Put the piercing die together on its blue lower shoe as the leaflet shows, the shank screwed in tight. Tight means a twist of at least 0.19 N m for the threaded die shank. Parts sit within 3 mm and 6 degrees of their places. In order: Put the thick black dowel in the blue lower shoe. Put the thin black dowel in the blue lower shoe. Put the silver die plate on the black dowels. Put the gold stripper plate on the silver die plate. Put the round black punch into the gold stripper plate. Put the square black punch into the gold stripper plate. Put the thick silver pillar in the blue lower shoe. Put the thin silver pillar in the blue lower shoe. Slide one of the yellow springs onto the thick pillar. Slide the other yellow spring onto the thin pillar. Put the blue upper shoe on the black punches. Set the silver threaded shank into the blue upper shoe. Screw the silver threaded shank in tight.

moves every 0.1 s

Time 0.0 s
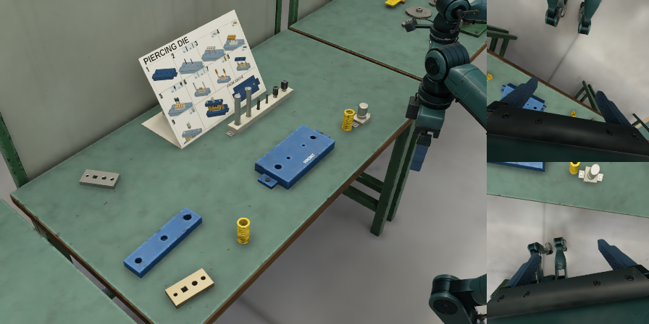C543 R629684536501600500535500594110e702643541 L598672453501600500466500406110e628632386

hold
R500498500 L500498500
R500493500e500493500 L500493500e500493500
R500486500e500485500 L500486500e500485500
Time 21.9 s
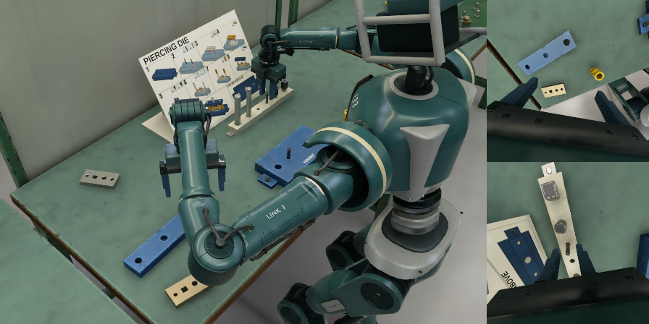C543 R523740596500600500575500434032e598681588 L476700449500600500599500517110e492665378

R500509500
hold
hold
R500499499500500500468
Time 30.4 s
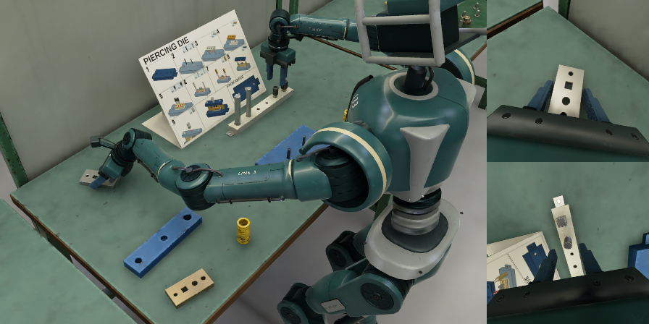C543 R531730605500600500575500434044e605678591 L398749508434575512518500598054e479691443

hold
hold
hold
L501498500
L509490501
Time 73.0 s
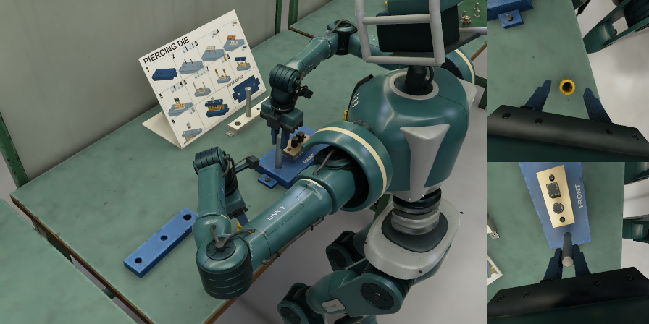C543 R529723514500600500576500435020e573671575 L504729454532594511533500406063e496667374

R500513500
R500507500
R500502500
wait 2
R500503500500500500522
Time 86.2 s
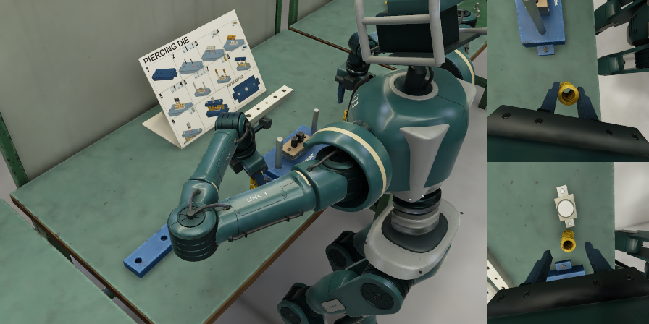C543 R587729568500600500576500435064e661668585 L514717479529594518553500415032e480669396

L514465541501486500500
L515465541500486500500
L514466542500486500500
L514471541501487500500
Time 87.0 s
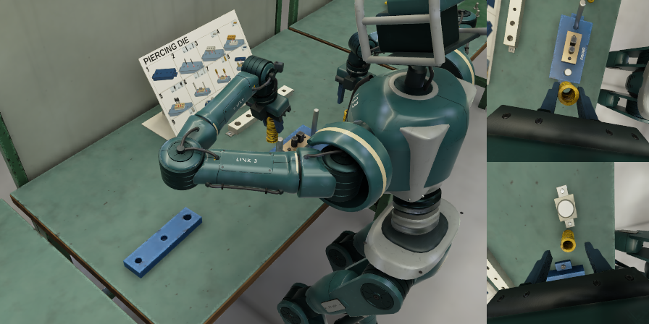C543 R588729568500600500576500435064e661668585 L524700508522594525575500434032e473661431

L500501500500499500500
hold
hold
hold
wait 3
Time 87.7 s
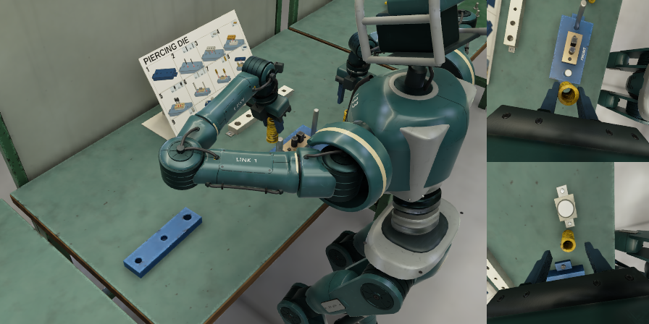C543 R587729568500600500576500435064e661668585 L524701508522594526576500435032e473662431

L507501509
L514503517
L514505518501500500500
L511506514
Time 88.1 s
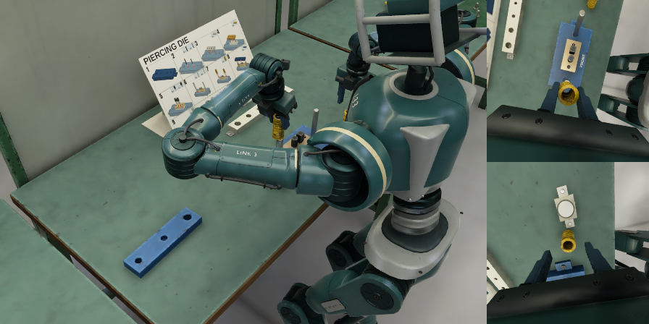C543 R588729568500600500576500435064e661668585 L528702514522594526576500435032e474662438

L506507507
L502509502
L500511500
L500511500
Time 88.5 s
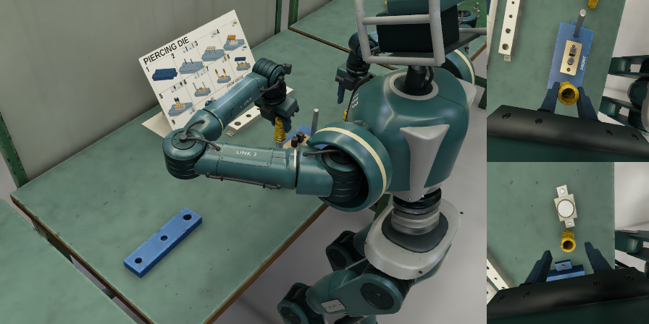C543 R587729568500600500576500435064e661668585 L530707516522594526576500435032e474664441

L500507500
hold
hold
hold
L500510500
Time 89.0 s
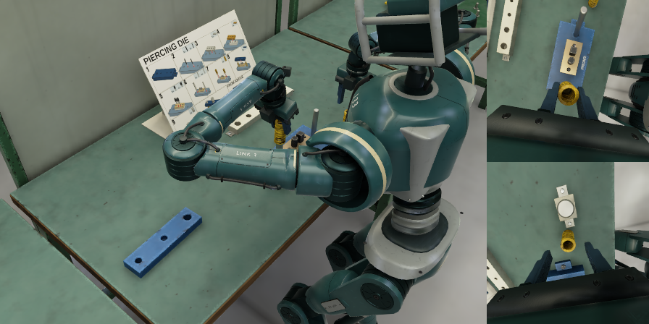C543 R587729568500600500576500435064e661668585 L530708516522594526576500435032e474665440

L500520500
L500525500
L500524500
L500524500e500510498
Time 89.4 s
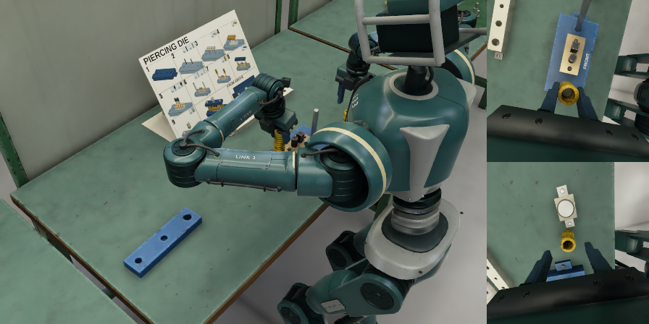C543 R587729568500600500576500435064e661668585 L530717516522594526576500435032e474670440

L500525500e500509498
L500525500
L500524500
L500520500
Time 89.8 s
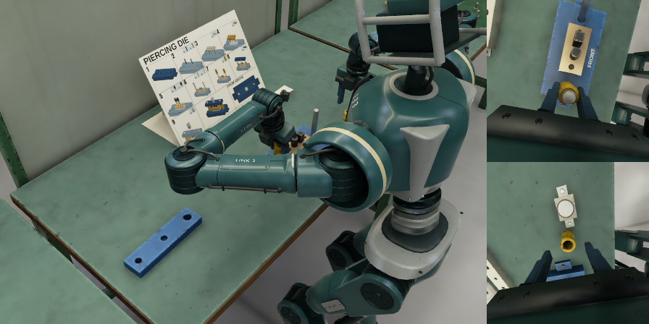C543 R588729568500600500576500435064e661668585 L530727516522594526576500435032e474675440

L500515500
hold
L500502500500500500523
hold
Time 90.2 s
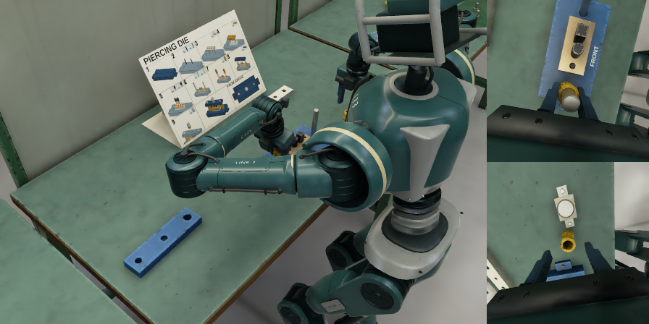C543 R588729568500600500576500435064e661668585 L530732516522594526576500435033e475677440

hold
hold
hold
hold
L500498500
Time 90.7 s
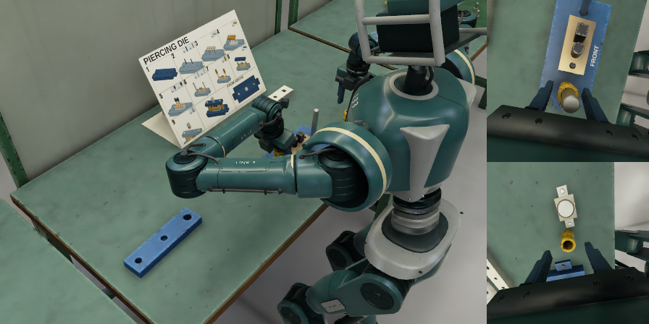C543 R588729568500600500576500435064e661668585 L530733516522594526576500435055e475677440

L500488500
L498477499500500500537
L492472494499499500500
L486475489499495500500
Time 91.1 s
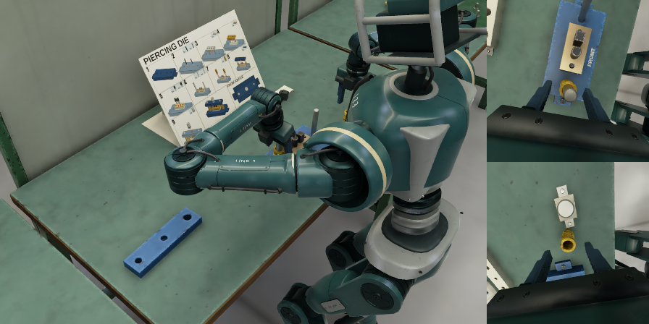C543 R588729568500600500576500435064e661668585 L529725515522594526576500435065e474673438

L477487483498483501500
L470499478497470502500
L468505476497463502500
L469506476496462501500e501497471
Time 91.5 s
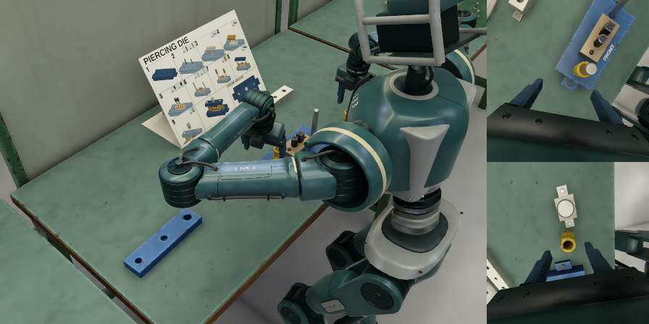C543 R587729568500600500576500435064e661668585 L517722506509595529595500468092e473670425

L469507475496462500500e503496474
L469507475496462500500
L469507474496462499500
L470506474496462499500
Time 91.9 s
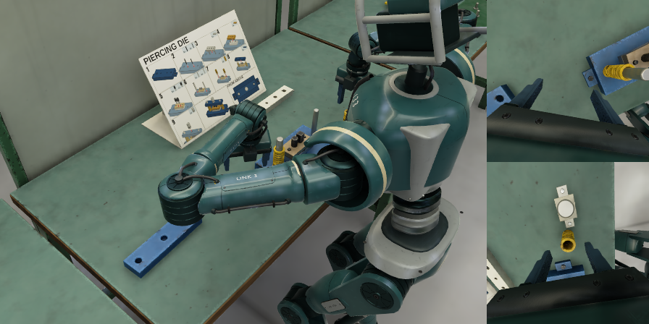C543 R588729568500600500576500435064e661668585 L504725495495597524597499525092e475670414

L470506475496462499500
L470506475496462498500
L470506474496462497500
L471506474497462497500e506498482
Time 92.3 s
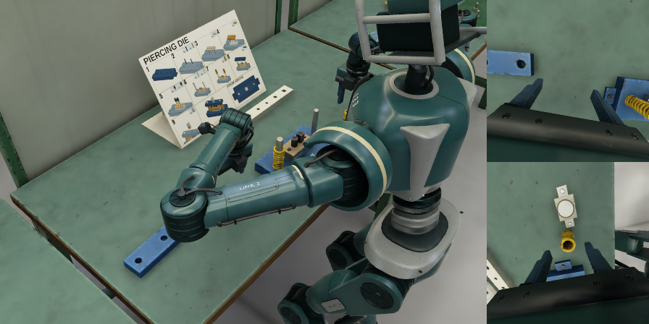C543 R588729568500600500576500435064e661668585 L491728484487598513568500573092e477671405

L472506474498462497500e507497481
Re500502500 L472505474498463496500e507497482
L472506474498462496500
L472506475499462496500
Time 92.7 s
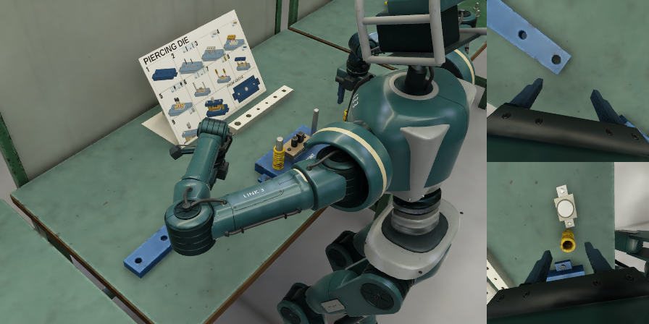C543 R588729568500600500576500435064e661669585 L478730473489599502517500599092e480670397

L473506476500463496500
L473506475501462496500
L473506476501462496500
L473506476501463496500
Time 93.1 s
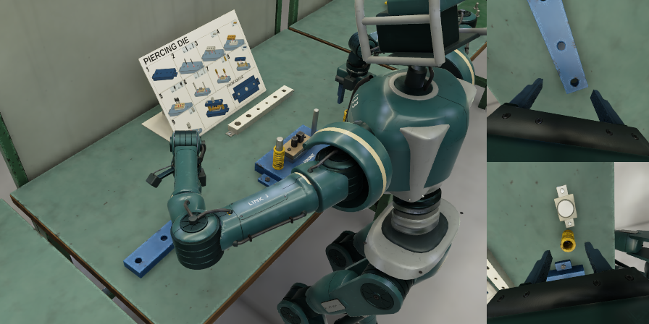C543 R587729568500600500576500435064e661669585 L468733464494600499468500595092e484670390

L472507476502463497500
L472509476502465498500
L476514480502477499500
L482516485501490500500
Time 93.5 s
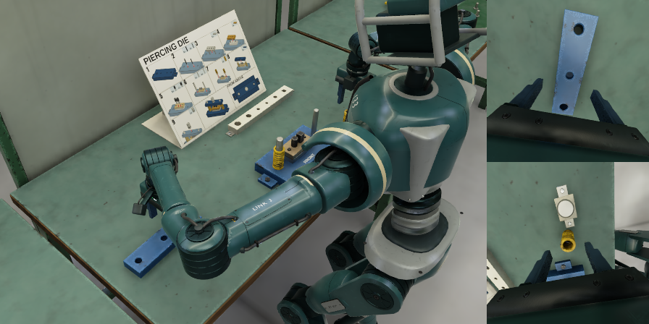C543 R588729568500600500576500435064e661669585 L455737453500600500423500564092e487670385

L490511492500497500500
L496504497500499500500
hold
hold
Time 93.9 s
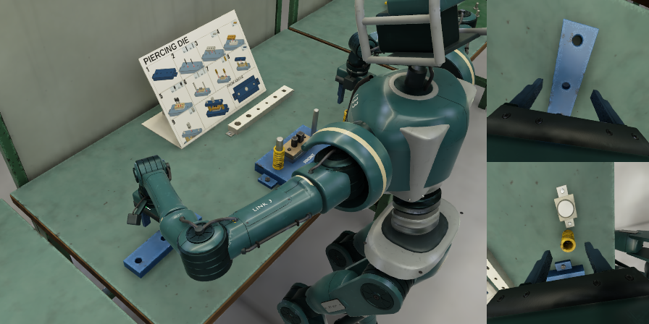C543 R588729568500600500576500435064e661669585 L452740450500600500421500561092e487671385

hold
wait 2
R500508501
R501517501501501500500
R501520501
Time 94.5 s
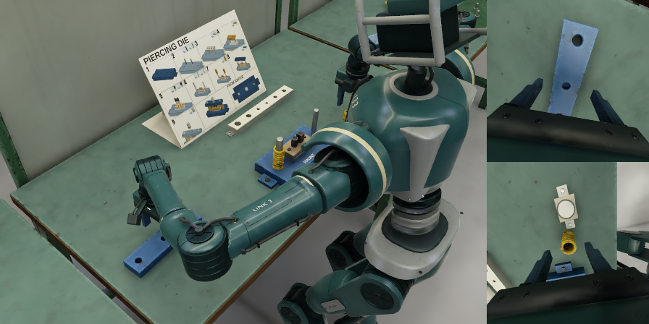C543 R588731568500600500576500435064e661669585 L452740450500600500421500561092e487671385

R500519500500500500500
R500518500
R500516500
R500510500
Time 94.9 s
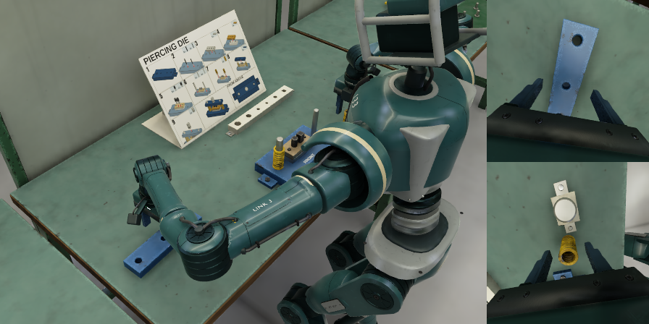C543 R588740568500600500575500434064e660671586 L452740450500600500421500561092e487671385

hold
hold
R500500500500500500460
hold
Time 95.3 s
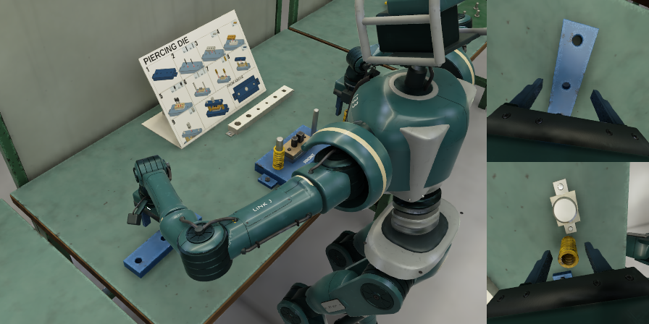C543 R588741568500600500575500434063e660672586 L452740450500600500421500561092e487671385

hold
hold
hold
hold
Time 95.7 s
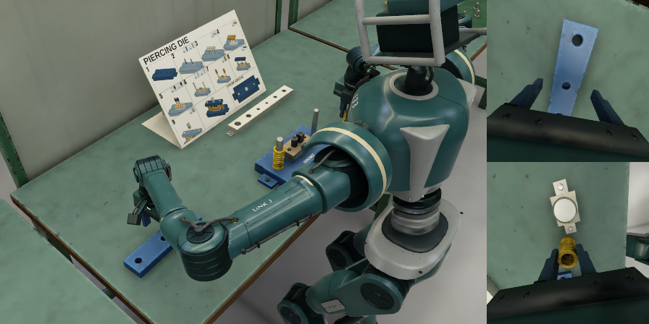C543 R588741568500600500575500434033e659672586 L452740450500600500421500561092e487671385

R499498500
R494489497
R488478493
R483467489
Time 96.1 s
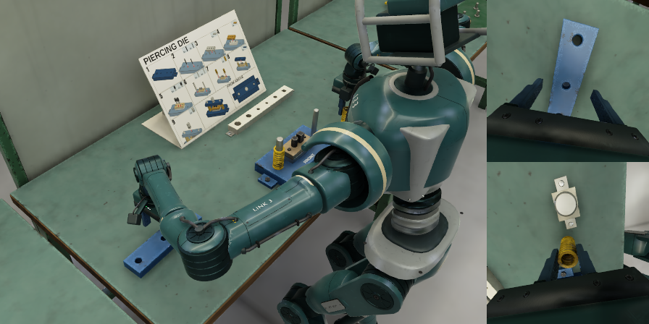C543 R586738567500600500575500434032e657671587 L452740450500600500421500561092e487671385

R480459487
R479455486
R479455486
R479456487e467485510
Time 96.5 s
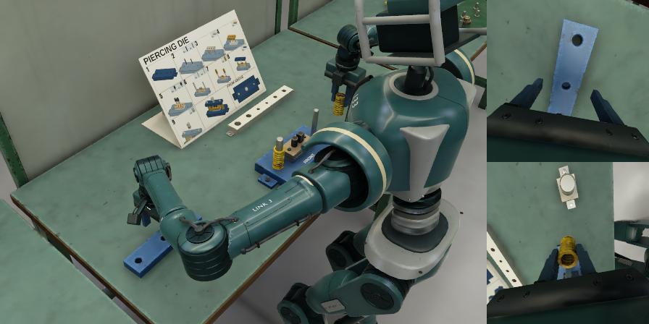C543 R576718561500600501575500434032e645669591 L452740450500600500421500561092e487671385

R478456487
R478457487
R478461486
R480479487
